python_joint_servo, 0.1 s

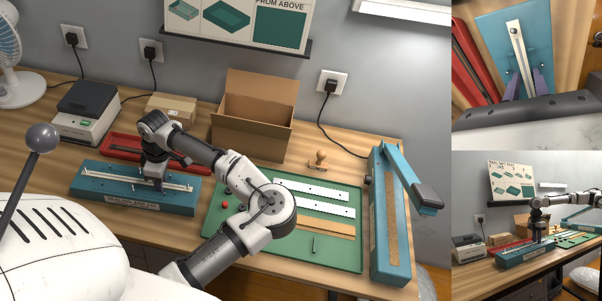R joints 48 106 -87 115 106 -86 -28, 665 88 68, -1 0 -100, -99 -10 1, 27. Torso joints 504. Base. Camera 58 -219 945, 66 14 -74, 26 -97 5
arm.servo_j([0.831, 1.854, -1.513, 2.014, 1.857, -1.506, -0.489])
arm.gripper.move(0.027)
torso.move(0.504)
base.move(0.000, 0.000, 0.000)

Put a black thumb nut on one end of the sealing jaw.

arm.servo_j([0.834, 1.872, -1.473, 2.000, 1.890, -1.537, -0.497])
